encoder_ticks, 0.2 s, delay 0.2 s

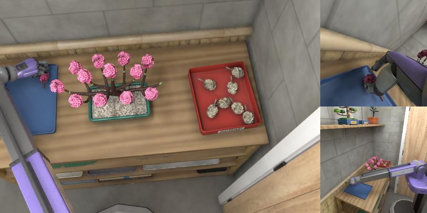R joints -12 79 310 -57 -82 99, 865 -5 794, 8 -33 -94, 22 -92 34, 35, tips 15 15 122, 24 56 121, 6 74 123, -9 32 78, -18 32 70. Torso joints 601. Base. Camera 9 -212 2053, 36 -15 -92, -39 -92 0
1914,2943,310,1394,1112,3172,35,15,15,122,24,56,121,6,74,123,-9,32,78,-18,32,70,601,0,0,2048

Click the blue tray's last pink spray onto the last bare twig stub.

1910,2953,307,1394,1101,3169,44,15,16,122,25,79,123,6,79,123,-9,31,77,-18,32,71,601,0,0,2048
